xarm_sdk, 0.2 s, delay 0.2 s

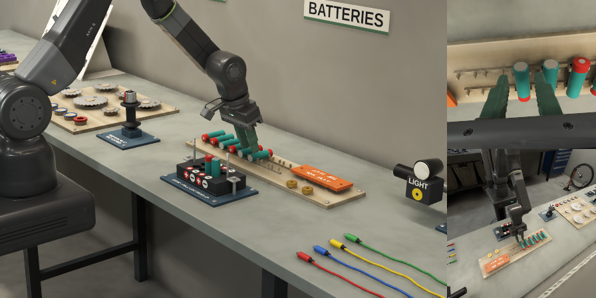R 627 -98 64, 34 0 -94, 0 100 0, 30. Camera -532 -1463 693, 58 74 -34, 79 -62 1
arm.set_servo_cartesian([627.4, -97.6, 64.3, -179.9, 19.9, -180.0])
arm.set_gripper_position(230)

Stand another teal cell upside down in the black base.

arm.set_servo_cartesian([626.7, -97.3, 42.7, -179.9, 19.7, -179.8])
